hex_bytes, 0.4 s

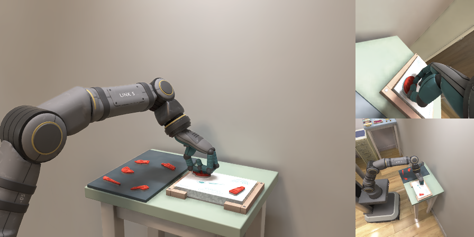R 53 356 805, 1 100 1, 88 -1 -47, 0, tips 15 31 89, 16 47 89, 6 37 62. Base. Camera 378, 0 26 97, 100 1 0

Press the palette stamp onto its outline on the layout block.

82C7A66B57FC8006CDA7D8037A47F57FB8627FB800800800800800800
